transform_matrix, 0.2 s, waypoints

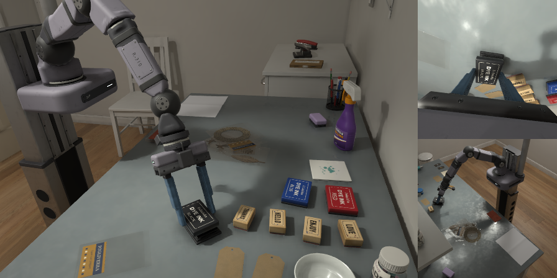R 583 -252 45, 31 -30 -90, 69 72 0, 67. Camera 801 -756 530, -29 84 -46, 95 30 -6
matrix: -0.651 0.692 0.312 0.583 0.624 0.722 -0.300 -0.252 -0.433 0.000 -0.902 0.045; gripper: 0.067

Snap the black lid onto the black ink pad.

matrix: -0.646 0.692 0.322 0.584 0.595 0.721 -0.355 -0.246 -0.478 -0.038 -0.878 0.038; gripper: 0.053
